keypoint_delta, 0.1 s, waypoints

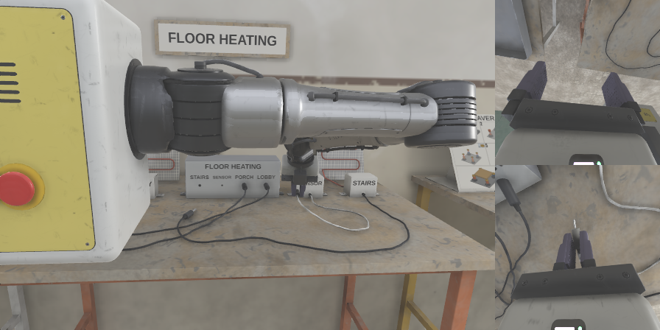R 147 272 853, 5 91 42, 99 -1 -11, 11. L -685 25 711, 0 100 0, 100 0 8, 94. Base. Camera 342, 0 23 97, 100 -2 0

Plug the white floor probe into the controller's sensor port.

R421480512504501497482501503 L500500500 B500500500
